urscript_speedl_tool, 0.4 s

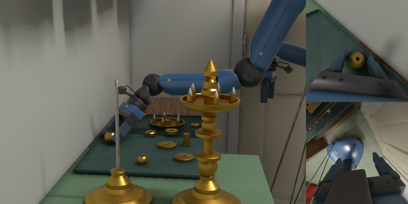R 495 388 1793, 0 100 0, 49 0 87, 94. L -138 419 1342, -62 71 -33, -47 0 88, 66. Base. Camera 1230, 0 22 98, 100 0 0

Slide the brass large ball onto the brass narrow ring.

speedl(in_tool([0.000, 0.000, 0.000, 0.00, 0.00, 0.00]), a=5) # right
rq_move(0) # right
speedl(in_tool([-0.001, 0.000, 0.000, 0.00, 0.00, 0.00]), a=5) # left
rq_move(163) # left
set_base([0.000, 0.000, 0.000])
